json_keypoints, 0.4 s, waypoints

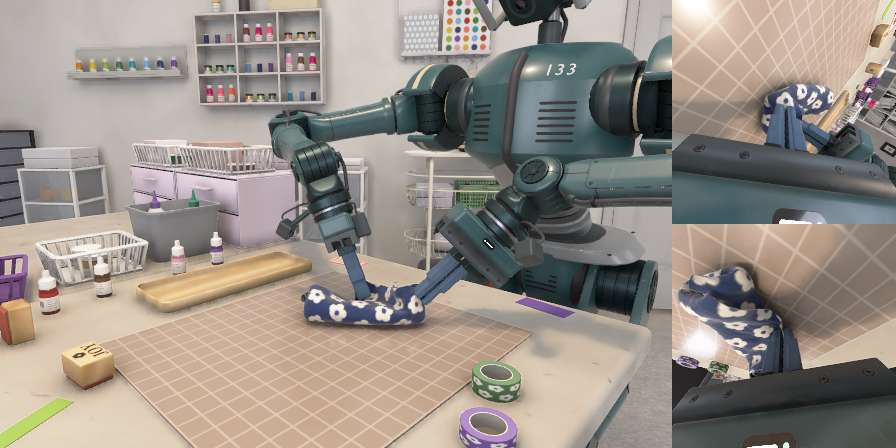R 410 -92 27, -10 40 -91, -72 -66 -21, 2. L 396 14 49, 47 -52 -71, 49 -52 70, 2. Base. Camera 889 360 271, -67 -71 -21, -73 68 -1
{"right": {"points": [422.5, -140.0, 136.2, 418.3, -84.6, 29.2, 402.2, -99.2, 24.6]}, "left": {"points": [339.9, 76.7, 135.0, 401.5, 8.5, 57.0, 390.7, 20.1, 41.5]}, "base": [0.0, 0.0, 0.000]}

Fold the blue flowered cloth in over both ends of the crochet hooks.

{"right": {"points": [419.8, -141.3, 134.1, 416.7, -87.8, 26.2, 402.2, -100.9, 22.0]}, "left": {"points": [335.6, 57.2, 130.3, 398.2, -12.0, 53.7, 385.5, 1.7, 35.4]}, "base": [-0.1, -0.2, 0.000]}
